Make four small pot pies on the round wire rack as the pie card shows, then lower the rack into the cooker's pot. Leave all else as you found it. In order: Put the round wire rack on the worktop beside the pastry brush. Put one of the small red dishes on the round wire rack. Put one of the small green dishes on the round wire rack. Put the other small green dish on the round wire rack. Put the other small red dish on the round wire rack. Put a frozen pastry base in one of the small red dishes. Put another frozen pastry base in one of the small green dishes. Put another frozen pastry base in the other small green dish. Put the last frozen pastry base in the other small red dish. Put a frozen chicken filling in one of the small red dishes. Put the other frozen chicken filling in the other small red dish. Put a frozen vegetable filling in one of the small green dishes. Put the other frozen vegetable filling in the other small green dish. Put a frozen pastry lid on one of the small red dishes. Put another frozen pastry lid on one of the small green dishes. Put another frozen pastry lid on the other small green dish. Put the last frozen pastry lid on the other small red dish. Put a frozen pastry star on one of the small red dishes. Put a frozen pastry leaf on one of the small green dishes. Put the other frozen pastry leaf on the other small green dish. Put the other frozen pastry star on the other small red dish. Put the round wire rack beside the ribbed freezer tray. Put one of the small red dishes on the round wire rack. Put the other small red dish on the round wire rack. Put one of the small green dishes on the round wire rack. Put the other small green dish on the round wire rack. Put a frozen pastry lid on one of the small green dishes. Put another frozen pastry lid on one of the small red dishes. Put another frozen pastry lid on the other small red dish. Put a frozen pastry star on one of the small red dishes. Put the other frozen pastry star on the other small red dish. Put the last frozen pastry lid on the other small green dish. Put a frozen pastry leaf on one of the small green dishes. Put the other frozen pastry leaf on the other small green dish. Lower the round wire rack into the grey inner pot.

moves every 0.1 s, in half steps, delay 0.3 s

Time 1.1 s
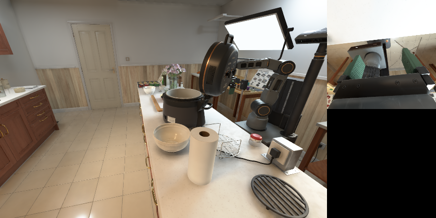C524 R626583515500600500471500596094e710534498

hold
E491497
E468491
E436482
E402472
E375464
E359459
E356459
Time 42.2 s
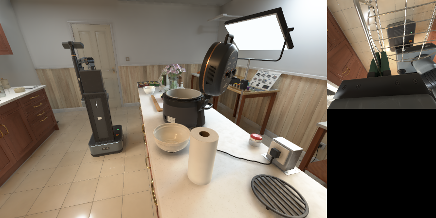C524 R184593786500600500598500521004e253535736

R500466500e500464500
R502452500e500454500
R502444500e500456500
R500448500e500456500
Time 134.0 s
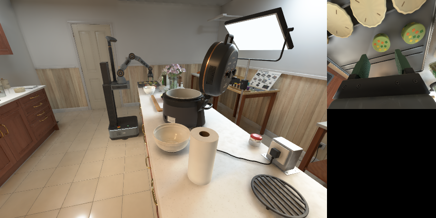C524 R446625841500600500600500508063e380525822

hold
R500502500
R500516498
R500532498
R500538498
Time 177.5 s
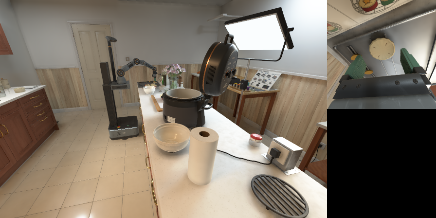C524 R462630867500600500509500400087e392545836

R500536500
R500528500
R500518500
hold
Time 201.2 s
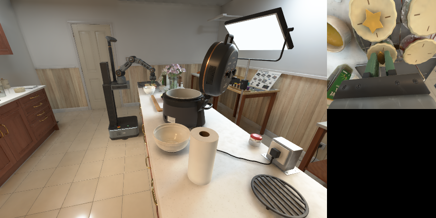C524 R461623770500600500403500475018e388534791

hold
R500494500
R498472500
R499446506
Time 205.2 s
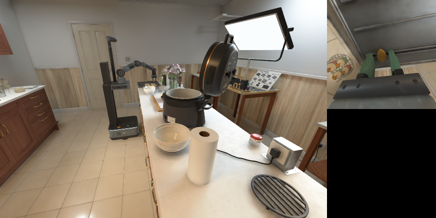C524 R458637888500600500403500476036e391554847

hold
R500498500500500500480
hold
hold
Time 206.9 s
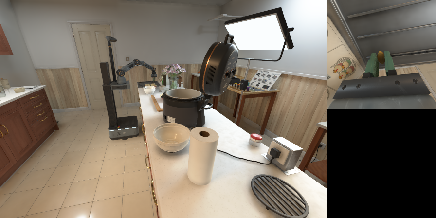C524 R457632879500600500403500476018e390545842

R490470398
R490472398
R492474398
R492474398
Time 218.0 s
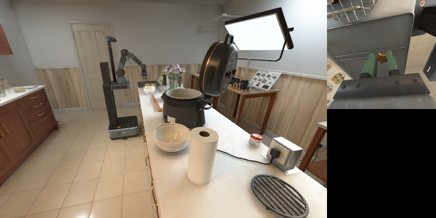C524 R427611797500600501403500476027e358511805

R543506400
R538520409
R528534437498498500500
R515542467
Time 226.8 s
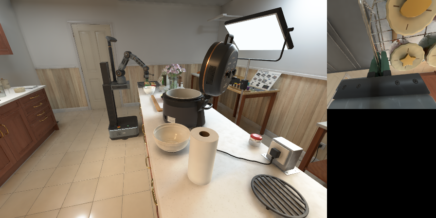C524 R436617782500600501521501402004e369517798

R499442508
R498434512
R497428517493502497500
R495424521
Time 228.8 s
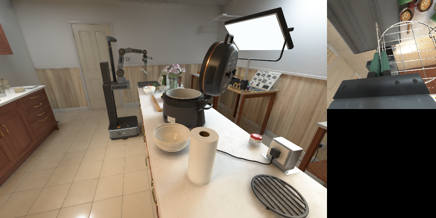C524 R431559823502600498514498401004e346508810

R492486552
R493488546
R496490537
R497492531500500502500
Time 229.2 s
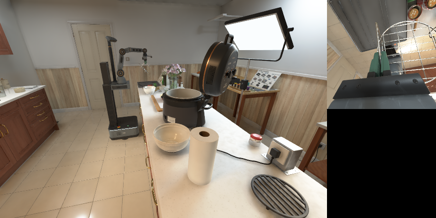C524 R429555836502600498513497401004e347508813

R496494525
R497494519
R497496509500500500500
hold
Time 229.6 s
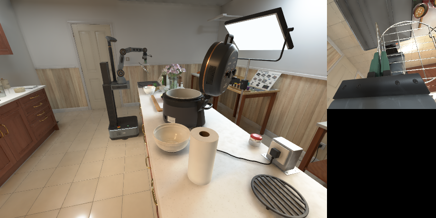C524 R428554843501600498513498401004e348508814

R500498498500500502500
hold
hold
R500508510501500494500
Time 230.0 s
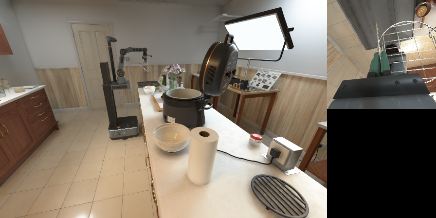C524 R428553844501600499513499401004e348508815

R498520523502498486500
R497530531503498479500
R498536537504498475500
R498540541503498471500
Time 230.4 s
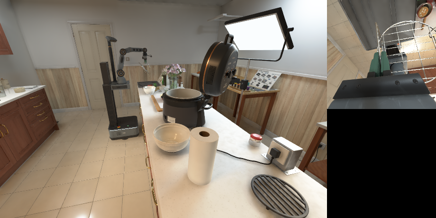C524 R428556846505600501514500401004e346508814

R497544543503498469500
R497548541505498467500
R498550539505496467500
R498550537505496467500
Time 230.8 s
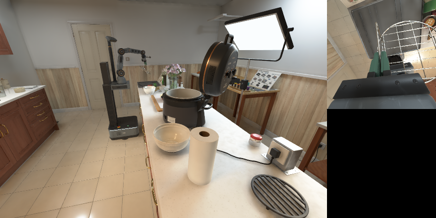C524 R428564855526597504516500401004e340507813

R500552535505498467500
R499554533505498467500
R501554530505498467500
R500548524503498471500
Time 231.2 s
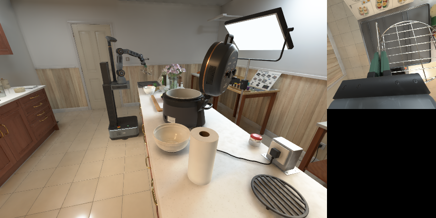C524 R427576863548587509518500402004e336506812

R499544520504498473500
R501544520504498475500
R501550520502498477500
R499554518503500479500
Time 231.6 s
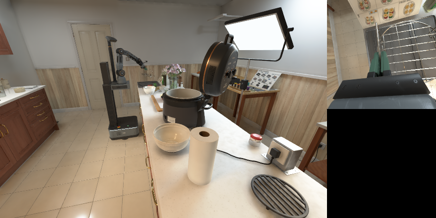C524 R427586868566574514521500402004e338507814

R497564519502500486500
R499574518
R500576514500498498500
R499568508
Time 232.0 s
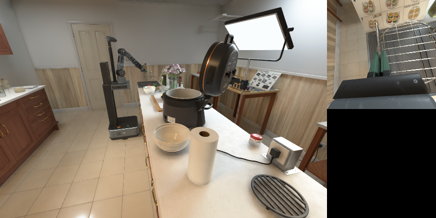C524 R427598872575564516522499402004e344508821

R498554502500500498500
R498544502
R500534500
R500526500
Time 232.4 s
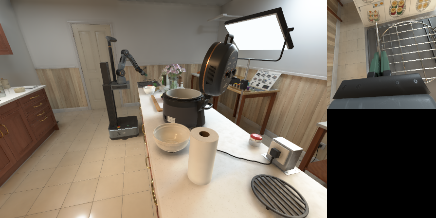C524 R427613875575564517522499403004e353513830

hold
R498504500
hold
hold
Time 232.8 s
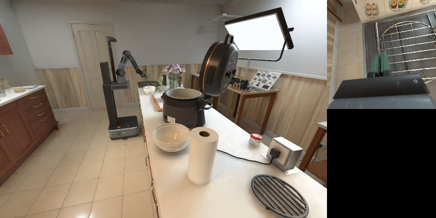C524 R427619875575564516522499402004e356515834

R500500498
R502502498502500500526
hold
R500502500
hold
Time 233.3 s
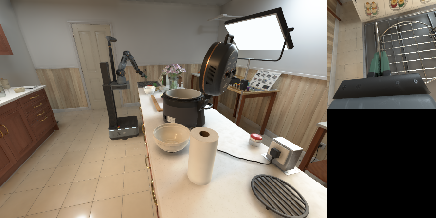C524 R426619875575564517522499402004e357515834

hold
hold
hold
hold
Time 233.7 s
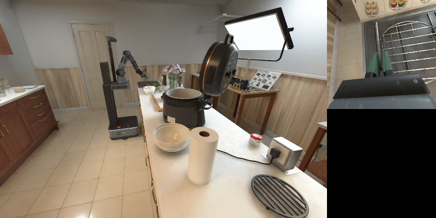C524 R426619875575564517522500402020e357515834

R498498500
R487488496
R475476494
R463462494499500504500
R463456494496502511540
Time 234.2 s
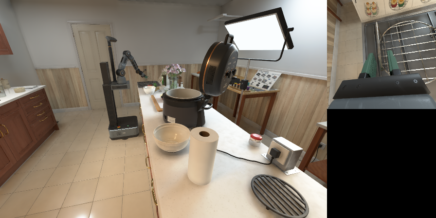C524 R426619875575564517522500402030e356515834

R482458499495502519540
R503466506494500525540
R516470512494500527540
R519472515494500527540
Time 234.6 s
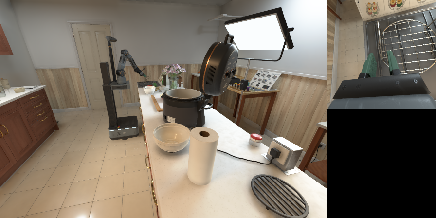C524 R419611873572568515521499402031e347510826

R519474515494500525532
R523476517493500530500
R527474518493500534500
R530474520494500535500
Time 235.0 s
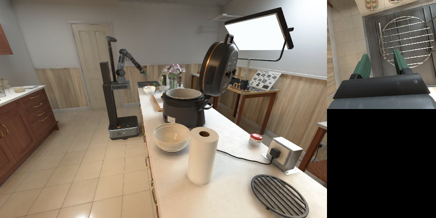C524 R422604876558580512521500402067e347510824

R530474520494498535500
R532474521494498535500
R532472521494500535500
R531474519493500534500
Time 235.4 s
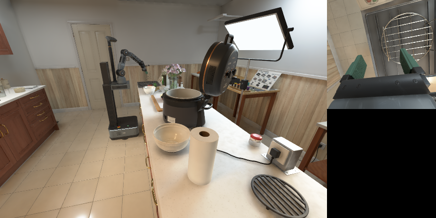C524 R429599880539592508521499402085e354512828

R527478516493500530500
R518486511495500519500
R509494505
hold
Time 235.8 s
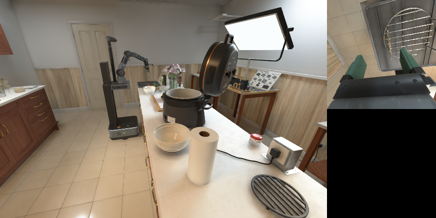C524 R435593884514599503521500402085e365519834

hold
R502500477500500500509
R504500453
R506500426500500502500
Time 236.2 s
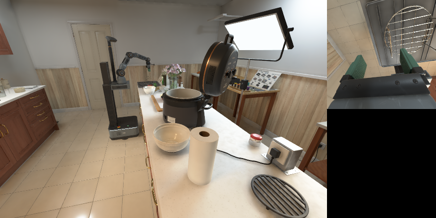C524 R437592885509600502521500402085e367521835

R508502410
R512504399500500502500
R511504393
R513504391498500502500
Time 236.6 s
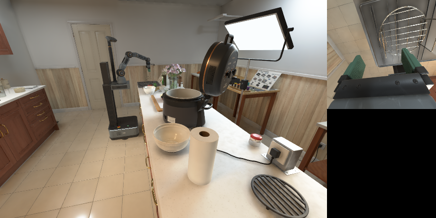C524 R438592874508600502521500402094e365517829

R513506393
R513508393498500502500
R513508393498500502500
R515510392498500502500
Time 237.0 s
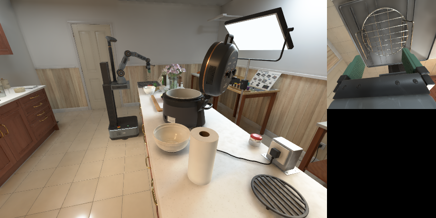C524 R440593851506600502521500402094e363514820

R515512394498500502500
R515514392
R515516394498500502500
R517518394
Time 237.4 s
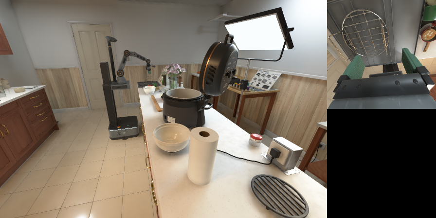C524 R443595828505600502521501402094e363513813

R519520394498500502500
R520520396498502502500
R518524396
R520526398498500502500
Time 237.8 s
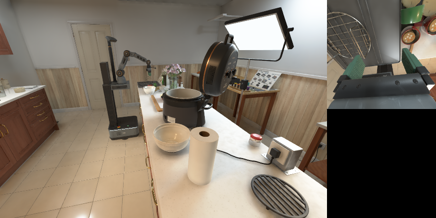C524 R446598806503600501522501402094e367515806

R522528399
R523532403498500502500
R520532410
R518528426498500500500
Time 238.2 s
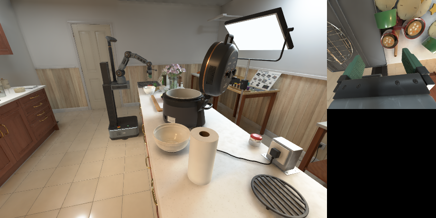C524 R450604784501600501521501402094e374520798

R513522445498500500500
R508512472
R503504491
hold
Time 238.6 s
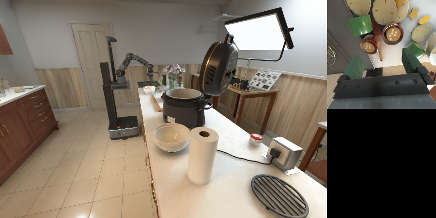C524 R454610766500600501521501402094e380527791

hold
hold
hold
R502498502
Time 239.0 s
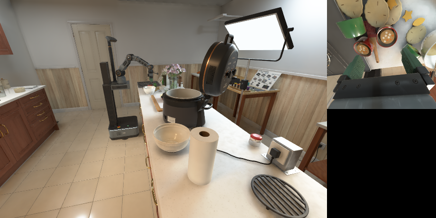C524 R454611764500600500521500402094e381527790

hold
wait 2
R507514495500492500490
R512528488500484500500
R514536486500480500500
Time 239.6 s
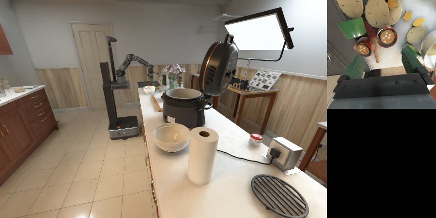C524 R455611764500600500521500402094e381527790

R510536488500480500500
R509536491500480500500
R509538491500480500500
R509544492500482500500
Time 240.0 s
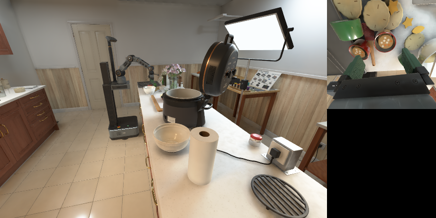C524 R457617762500600500534500406084e385531788

R507552495500486498500
R506550497
R502542498
R500528498
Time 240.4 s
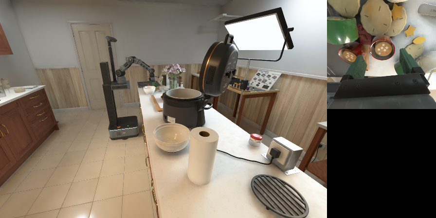C524 R459627760500600501546500411084e389537786

R500516500
R500506500
hold
R500500500498500500482
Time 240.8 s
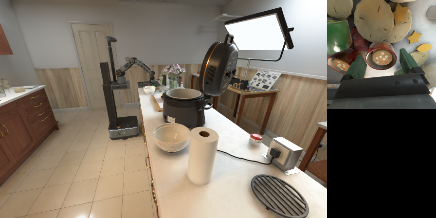C524 R459633760500600500546500411084e391540785

hold
R500500500500500500500
hold
hold
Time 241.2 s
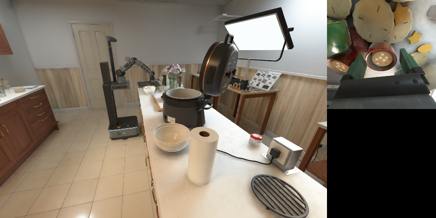C524 R459634760500600500546500411083e391540786

hold
R500496500
R500480500
R500458502
R498432502
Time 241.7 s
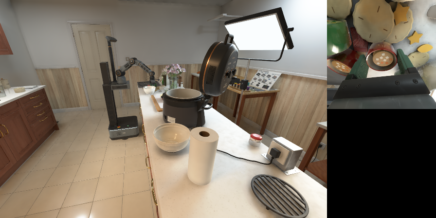C524 R459634760500600500546500411071e391540786

R499416508500498500500
R495416533500488500500
R492426562500478502500
R489446583500470502500
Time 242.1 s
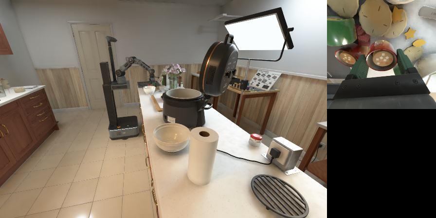C524 R459621760500600500547500411071e387534787

R489462595500468500500
R488472601500466500500
R486474602500464500500
R486476602500464500500
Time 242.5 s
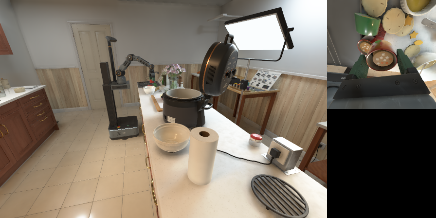C524 R457609776500600500563500422071e381526796

R488476601502464500500
R488476603502464502500
R486478602500464502500
R486476602500464500500
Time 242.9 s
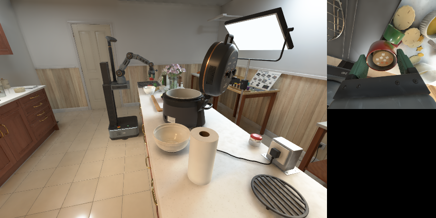C524 R455604798501600500581499441071e376521804

R486476602500464500500
R488476603502464500500
R488480603502464500500
R488490601500466500500
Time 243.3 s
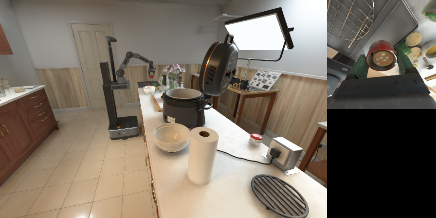C524 R452599819500600499594500465071e373519812

R487508595500468500500
R492542566500476500500
R498568535502486500500
R500572510
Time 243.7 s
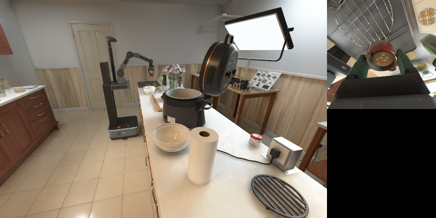C524 R449597841500600500599500489071e372519820

R500556502
R500530500
hold
hold
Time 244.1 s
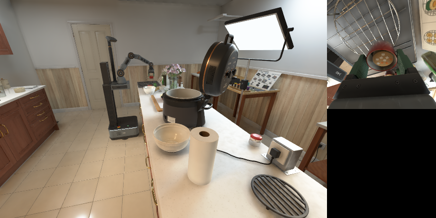C524 R449611845500600500600500496071e376523823

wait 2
R500510498
R500524498
R502544498
R502556498498500500500
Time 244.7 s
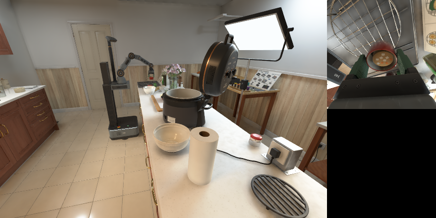C524 R449612845500600500600500496071e377523823

R502552500
R500536500
R500520500
R500512500500500500510
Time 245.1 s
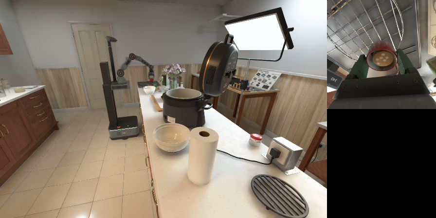C524 R449622845500600500600500496071e381527824

R500506500500500500507
hold
hold
hold
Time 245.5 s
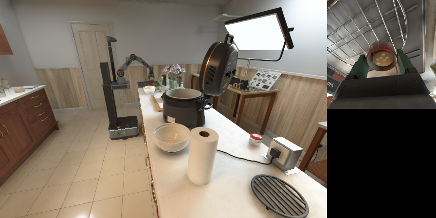C524 R449627845500600500600500496071e383528824

hold
R500496500
R500474500
R500450498
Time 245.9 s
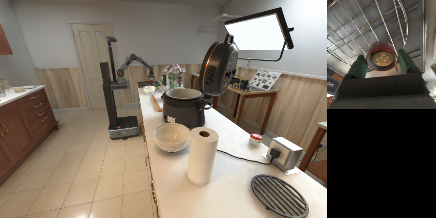C524 R449627845500600500600500496078e382528824

R499424494500504500500
R499414484500508500500
R498426464499520496500
R497448444497530494508
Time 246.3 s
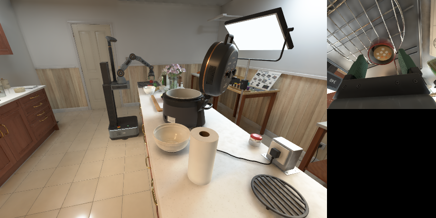C524 R449617845500600500600500495078e379525823

R497474434495536495500
R499492433495536495500
R499506433497536494500
R497512432497536494500
